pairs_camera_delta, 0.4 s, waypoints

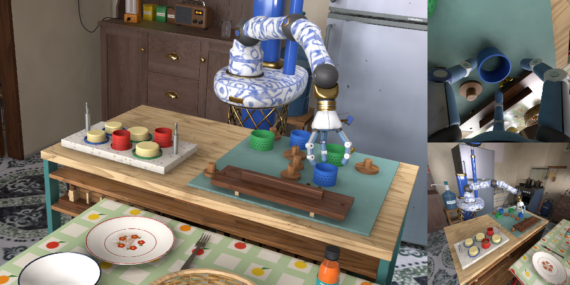R 342 52 1569, 4 100 8, -4 8 -100, 86, tips 0 -51 146, 44 26 146, -44 26 146. Base. Camera 698, 6 -92 -38

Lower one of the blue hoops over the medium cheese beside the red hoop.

position x=-3 y=+28 z=+12 grip=+1 thumb thumb_x=+0 thumb_y=+0 thumb_z=+0 index index_x=+1 index_y=+0 index_z=+0 middle middle_x=+0 middle_y=+0 middle_z=+0
